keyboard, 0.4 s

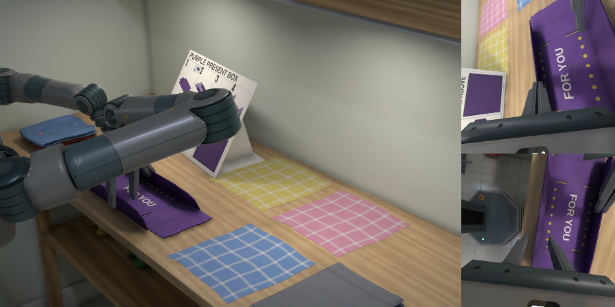R -310 895 1736, -11 98 15, 79 -1 62, 52. L -258 905 1916, 58 80 -14, -72 42 -56, 2. Base. Camera 1754, -1 41 91, 100 3 0

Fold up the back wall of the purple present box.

R> a9 f15 w10 i8 q1 l5 x16 L> x2
